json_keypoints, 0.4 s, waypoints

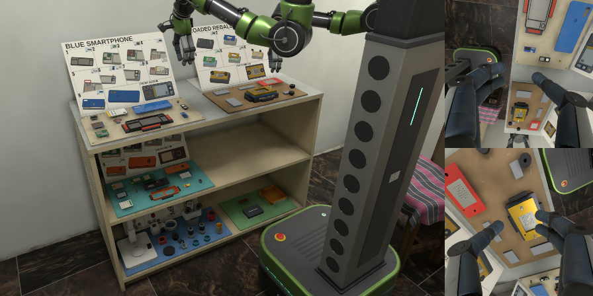R 491 -45 897, -2 2 -100, -92 39 2, 46, tips 0 -31 145, 12 32 147, -12 32 146. L 452 401 1014, -1 0 -100, 100 -1 -1, 39, tips 0 28 145, 12 -28 147, -12 -28 146. Base. Camera -633 920 1365, 73 -45 -52, -53 -85 0
{"right": {"points": [492.8, -47.3, 1016.7, 521.2, -58.4, 896.1, 460.6, -32.4, 897.4], "thumb": [0.0, -31.5, 145.3], "index": [11.5, 31.6, 146.6], "middle": [-11.5, 31.5, 146.4]}, "left": {"points": [452.6, 401.3, 1134.1, 481.3, 401.0, 1014.0, 422.6, 401.5, 1014.3], "thumb": [0.0, 28.2, 145.5], "index": [11.5, -27.6, 146.6], "middle": [-11.5, -27.5, 146.3]}, "base": [0.0, 0.0, 0.000]}

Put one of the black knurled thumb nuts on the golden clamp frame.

{"right": {"points": [496.9, -165.3, 940.0, 508.3, -187.0, 819.0, 481.9, -135.1, 821.2], "thumb": [0.0, -27.3, 145.5], "index": [11.5, 27.3, 146.4], "middle": [-11.5, 27.6, 146.6]}, "left": {"points": [452.8, 400.9, 1134.5, 481.4, 400.6, 1014.3, 422.8, 401.1, 1014.6], "thumb": [0.0, 28.1, 145.1], "index": [11.5, -27.5, 146.7], "middle": [-11.5, -27.8, 146.4]}}
